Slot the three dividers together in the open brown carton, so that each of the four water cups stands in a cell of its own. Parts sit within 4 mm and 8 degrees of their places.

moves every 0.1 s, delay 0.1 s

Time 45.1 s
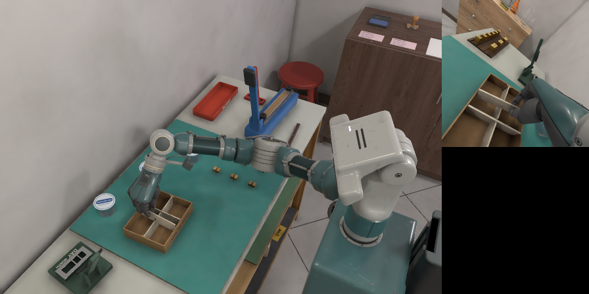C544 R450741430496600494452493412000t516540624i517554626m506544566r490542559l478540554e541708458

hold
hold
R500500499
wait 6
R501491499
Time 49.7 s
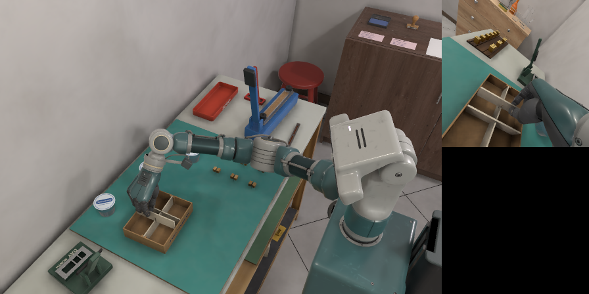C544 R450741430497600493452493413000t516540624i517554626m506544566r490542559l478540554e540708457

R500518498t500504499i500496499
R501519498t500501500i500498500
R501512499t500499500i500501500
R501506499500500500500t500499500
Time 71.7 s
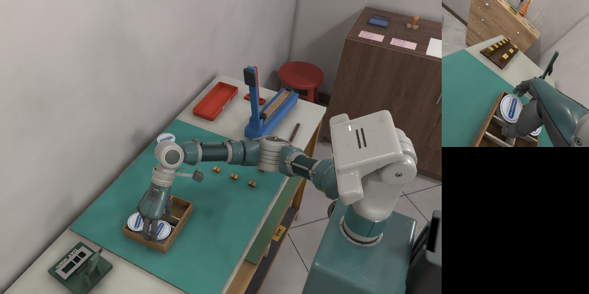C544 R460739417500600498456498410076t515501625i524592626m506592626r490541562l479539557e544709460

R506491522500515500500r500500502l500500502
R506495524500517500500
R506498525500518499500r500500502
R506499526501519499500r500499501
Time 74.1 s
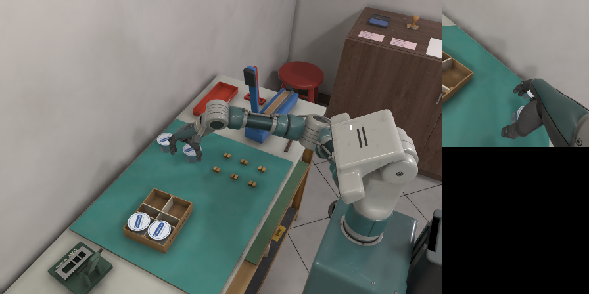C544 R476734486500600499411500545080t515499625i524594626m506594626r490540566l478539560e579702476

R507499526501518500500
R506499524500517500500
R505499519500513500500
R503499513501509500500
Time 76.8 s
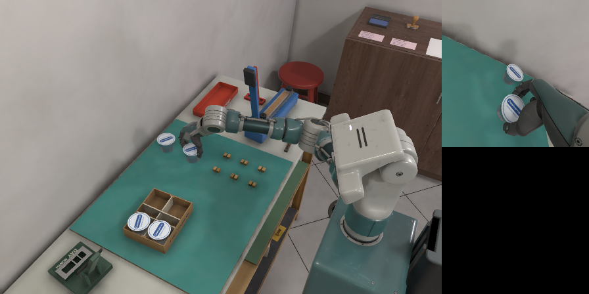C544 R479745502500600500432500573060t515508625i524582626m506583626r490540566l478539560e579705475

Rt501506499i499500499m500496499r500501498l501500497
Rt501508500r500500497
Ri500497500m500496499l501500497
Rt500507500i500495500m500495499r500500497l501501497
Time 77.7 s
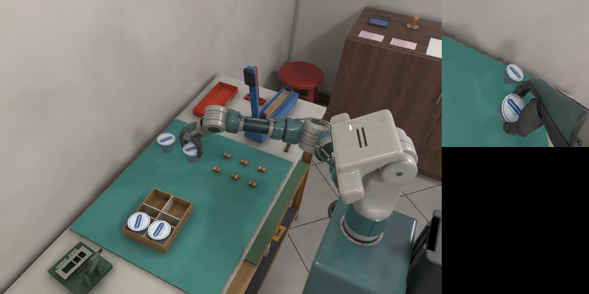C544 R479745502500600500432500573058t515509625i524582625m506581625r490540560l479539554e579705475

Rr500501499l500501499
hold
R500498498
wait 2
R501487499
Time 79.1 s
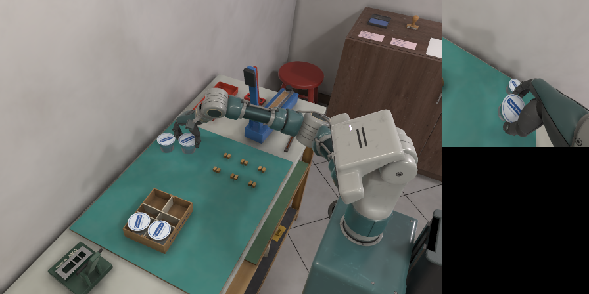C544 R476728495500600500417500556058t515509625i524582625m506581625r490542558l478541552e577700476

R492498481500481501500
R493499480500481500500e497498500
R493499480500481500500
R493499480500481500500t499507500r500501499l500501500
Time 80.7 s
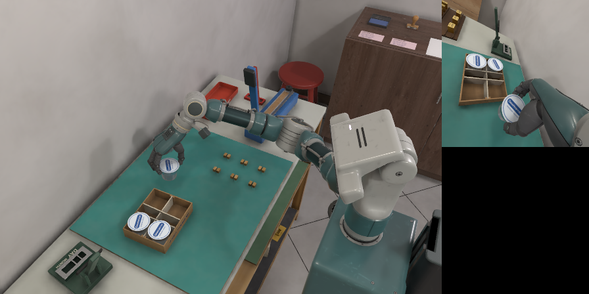C544 R463728464499600498414498450058t514508625i524582625m506581625r490543557l478541552e561702471

R493499480500481500500
R493499481500481500500
R493499482500482500500
R494499483500482500500t501508500
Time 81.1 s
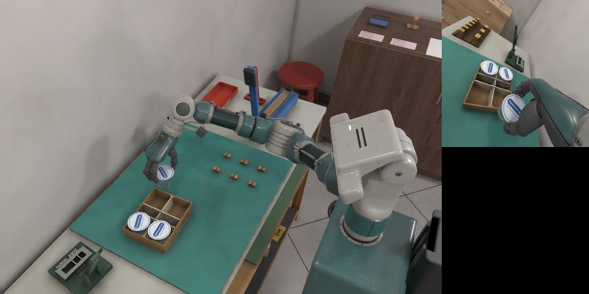C544 R459727456499600498431498428058t514508625i524582625m506581625r490543557l478541552e553701468

R495499484500481500500
R495499486500482500500
R495500487500485500500
R496503488500491500500
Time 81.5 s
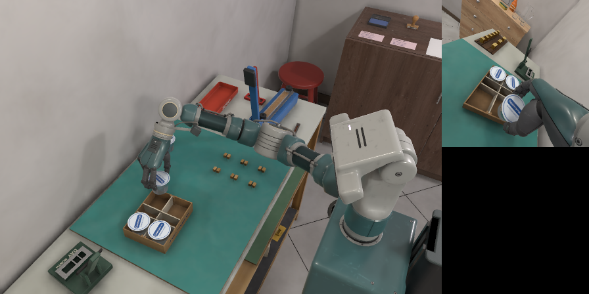C544 R457728450500600497452498412058t515509625i524582625m506581625r490543557l478541552e544700463

R497506489e495500496
R499505493
hold
R500499498
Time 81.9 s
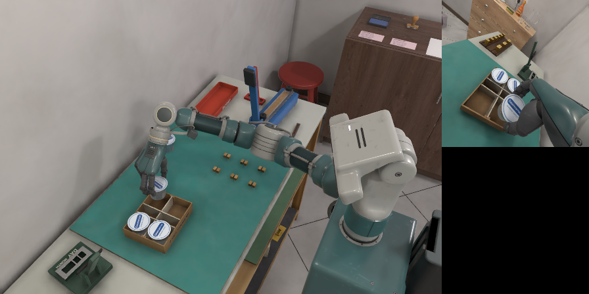C544 R456730447500600497457498410058t515509625i524582625m506581625r490543557l478541552e541699461

hold
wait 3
R501500499
hold
hold
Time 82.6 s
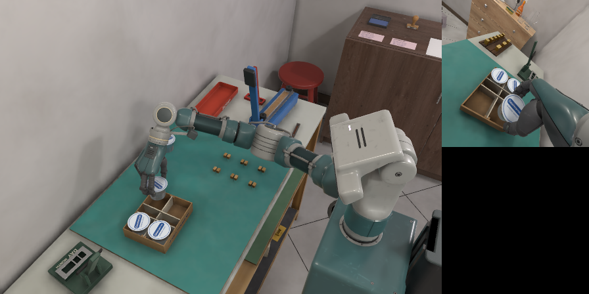C544 R456730447500600497457498410058t515509625i524582625m506581625r490543557l478541552e541700461

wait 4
R500509498500500501500
R500520498
R501526498
R501524498t501506500i500498500m500497500
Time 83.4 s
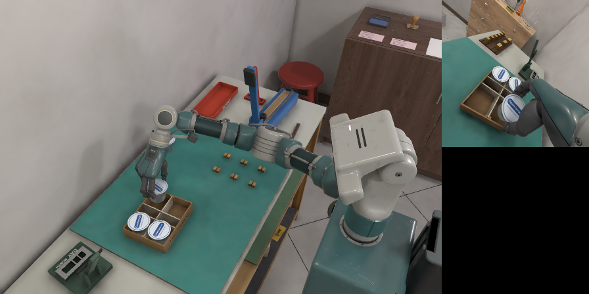C544 R455734447500600497457497410058t515509625i524582625m506581625r490543557l478541552e541702461

R501519498t500502500i500499500m500499500
R500512498t500499500i500501500m500501500
R500505498t500499500i500501500m500501500
Rt500498500i500502500m500502500
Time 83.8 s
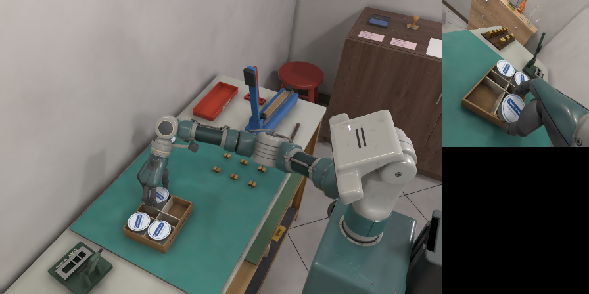C544 R455743447500600497457497410060t515507625i524582625m506582625r490543557l478541552e542706460

Rt500498500i500503500m500503500
Rt500494500i500507500m500508500r500499501l500499501
Rt500494500i500508500m500509500r500498504l501498503
Rt500497500m500507500r500499504l500499503
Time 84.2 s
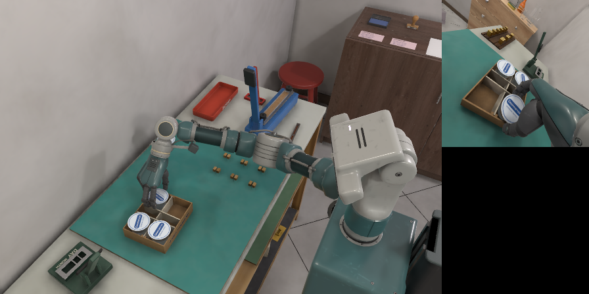C544 R455743447500600497457497410067t515504625i524586625m506586625r490542558l478541552e542706460

R501499499
R501491500r500500502l500500502
R501479501r500500502
R500476507500504501500m500499500r500500502l500500502
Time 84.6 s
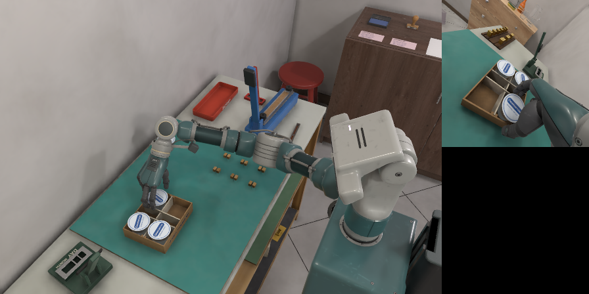C544 R456742447500600497457497410076t515501625i524592625m506593625r490541562l478540556e542705460

R500483515500510500500t500498500i499502500m500501500r500500502
R501491522500515499500r500500502l500500502
R500495524501518500500l501500501
R500498525501519500500r500499501l501500501e513496510
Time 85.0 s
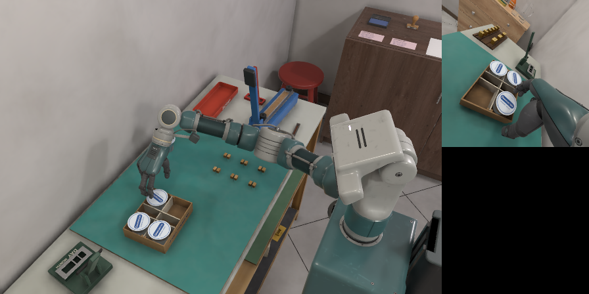C544 R455735453499600497446497416079t515500625i524594625m506593625r490541564l478540558e544702463

R500499527500519500500r500499501
R500498528500520500500l500499501
R500499528501520500500
R500499528501519500500
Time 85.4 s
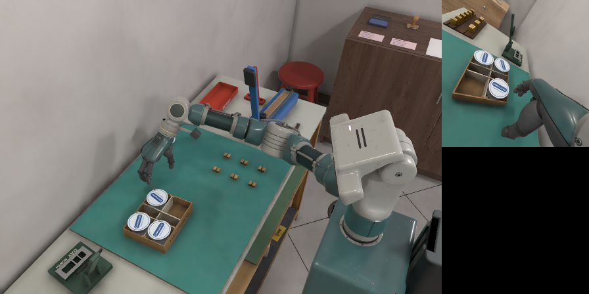C544 R455734465499600498425498434080t515499625i523594625m506594625r490540566l479540559e550701466

R500499528500519500500
R500499528500519500500
R500500528501519500500
R500499528501519499500
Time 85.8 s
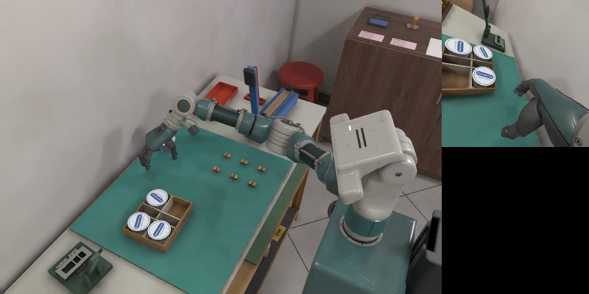C544 R455734477499600498409498458080t515499625i523594625m506594625r490540566l478539560e553701469

R500499528501519499500
R500499528501519500500
R500499527501519500500
R500499528501519500500
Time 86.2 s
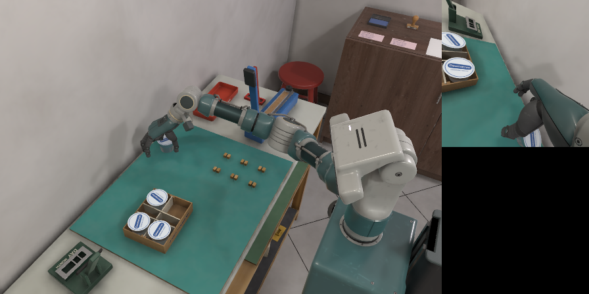C544 R455734490499600499401499485080t515499625i523594625m506594625r490540566l478539560e555699470

R500499528501519500500
R500499528500519500500
R500498527500519500500
R500499526501519500500
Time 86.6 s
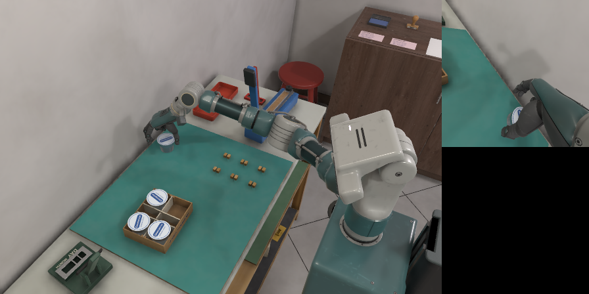C544 R455734503499600499401499513080t515499625i523594625m506594625r490540566l478539560e554697470

R500499524501518500500
R500498519501514500500
R501499513501509499500
R501499506501505499500
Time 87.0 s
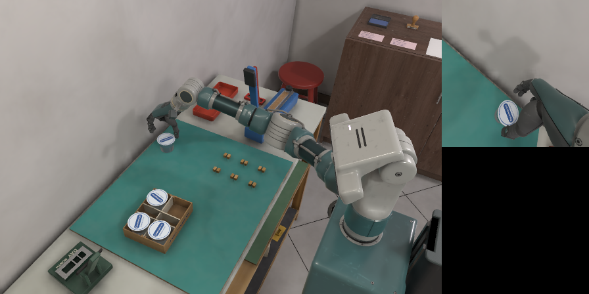C544 R454734513499600500407499537080t515499625i523594625m506594625r490540566l478539560e551695469

hold
R501499499
hold
hold
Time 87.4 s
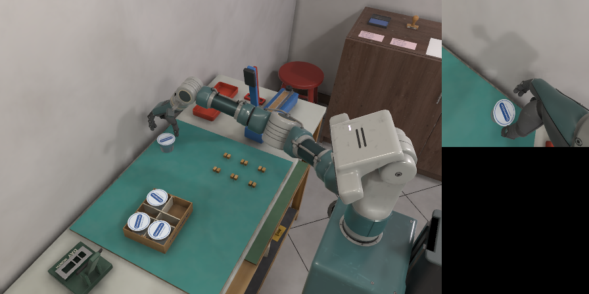C544 R455734515500600500409500541080t515499625i523594625m506594625r490540566l478539560e550694469

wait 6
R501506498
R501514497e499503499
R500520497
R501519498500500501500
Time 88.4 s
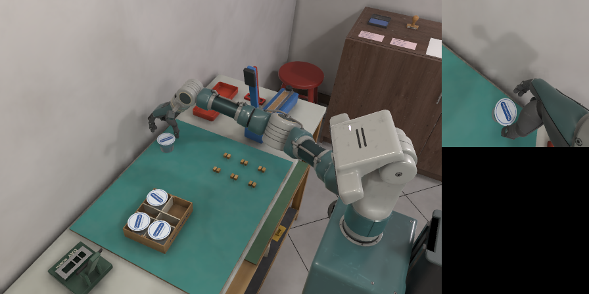C544 R455737515500600500409500541080t515499625i523594625m506594625r490540566l478539560e550695469

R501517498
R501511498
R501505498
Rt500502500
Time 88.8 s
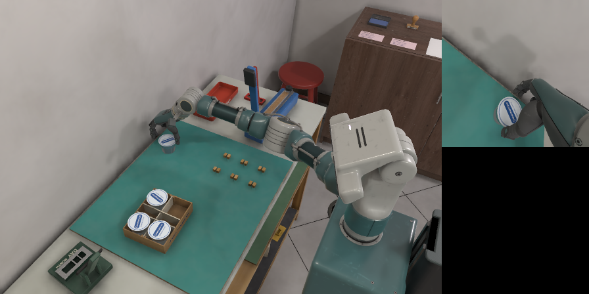C544 R455744515499600500409499541081t515498625i523594625m506594625r490540566l478539560e551698468

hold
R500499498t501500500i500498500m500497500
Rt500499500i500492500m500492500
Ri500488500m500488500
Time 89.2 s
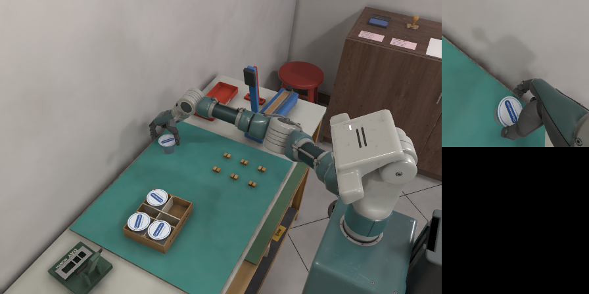C544 R455744515499600500409499541080t515498624i523594625m506593625r490540566l478539560e551698468

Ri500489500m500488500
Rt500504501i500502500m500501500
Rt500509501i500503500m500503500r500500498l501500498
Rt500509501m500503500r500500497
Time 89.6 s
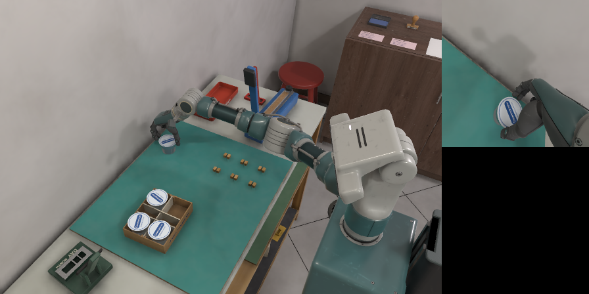C544 R455744515499600500409499541070t515497624i523583626m506581625r490540566l478539560e551698468

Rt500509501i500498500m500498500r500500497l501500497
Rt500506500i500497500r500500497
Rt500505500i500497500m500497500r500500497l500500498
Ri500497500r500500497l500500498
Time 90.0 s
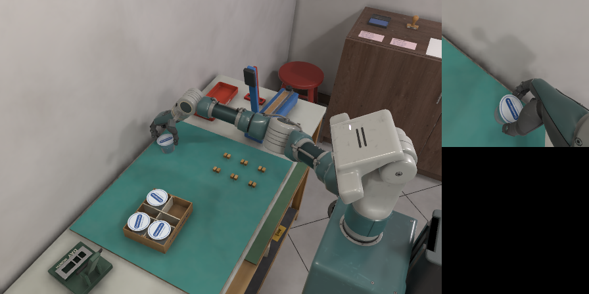C544 R455744515499600500409499541063t515506625i523584626m506583625r490540562l479539557e551698468

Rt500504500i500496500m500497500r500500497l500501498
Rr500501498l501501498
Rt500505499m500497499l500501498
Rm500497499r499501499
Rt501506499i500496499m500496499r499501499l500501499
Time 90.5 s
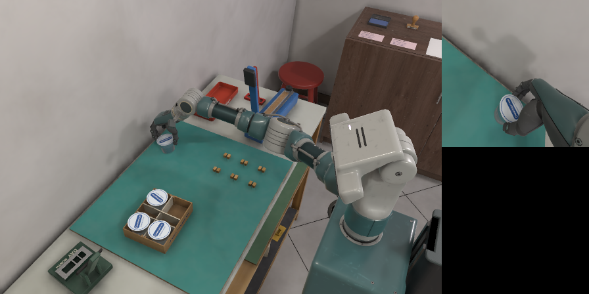C544 R454744515499600500409499541059t515508625i524582626m506581625r491540559l479540553e551698468

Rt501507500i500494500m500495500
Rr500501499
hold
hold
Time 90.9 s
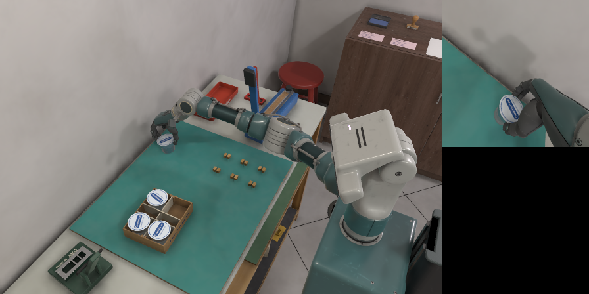C544 R455745515499600500409499541058t515508624i524581626m506580626r490542558l479541552e551698468

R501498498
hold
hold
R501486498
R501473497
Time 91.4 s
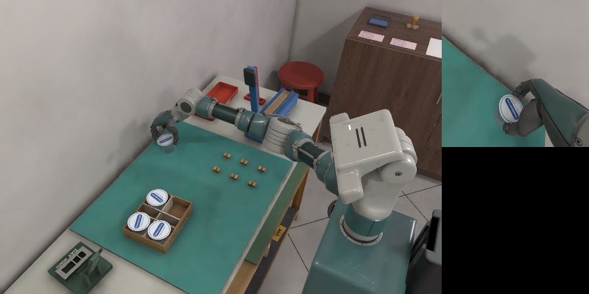C544 R455744515499600500409499541058t515508624i524581626m506580626r490542558l479541552e551698468

R502462492500499500500
R503460486500496500500
R505470480500490500500
R506484475499484500500
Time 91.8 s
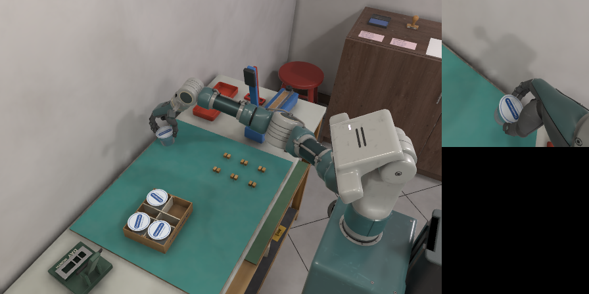C544 R455731512499600500408499539058t515508624i524581626m506580626r490542558l479541552e553694470

R506494470499481500500
R506497468499481500500
R507499465499481500500
R507499465499481500500e507502503
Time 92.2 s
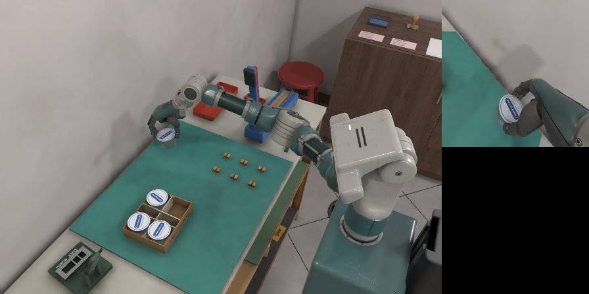C544 R457727501499600499401500515058t515508624i524581626m506580626r490542558l479541552e557696472

R507499465499480500500e505504501
R506498466499480500500e503503500
R506499466499481500500e501505499
R507499466499481500500e500505499
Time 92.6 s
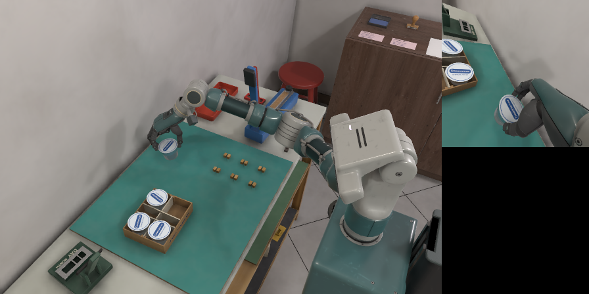C544 R460727487499600498401499486058t515508624i524581626m506580626r490542558l479541552e560697472

R507499465499481500500e499505498
R507499466499481500500
R506499465499481500500
R506499465499481499500
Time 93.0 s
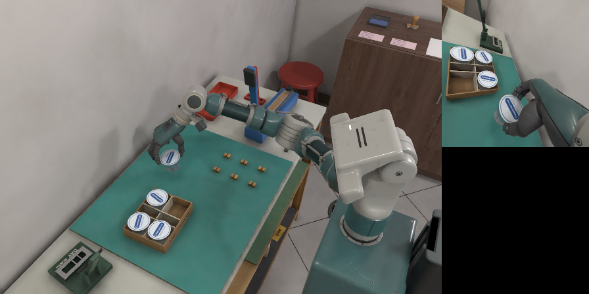C544 R462727473500600497409499460058t515508624i524581626m506580626r490542558l479541552e561699472

R507499466499481499500
R507499466499481500500
R507499466499481500500
R506499466499481500500
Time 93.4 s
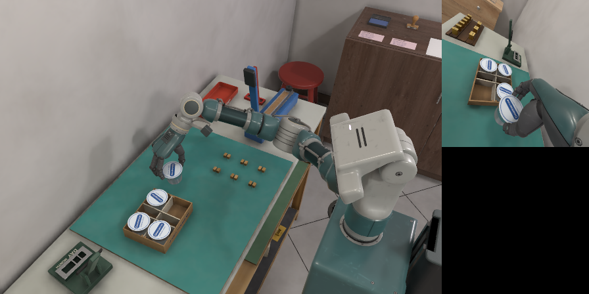C544 R465727459501600497423499436058t515508624i524581626m506580626r490542558l479541552e559701471

R506499466499481500500
R506499468499481500500
R505499473499482500500
R504501479500484500500
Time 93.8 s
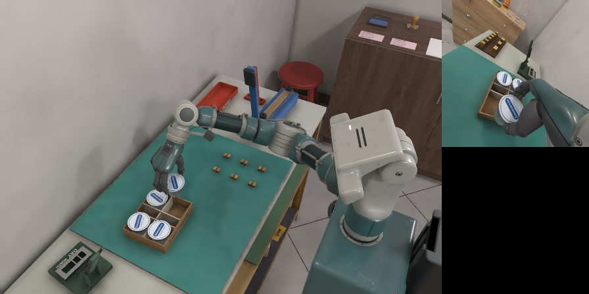C544 R467727445502600496444498417058t515508624i524581626m506580626r490542557l479541552e555703468

R503504483500490500500
R503506486
R503504491
hold
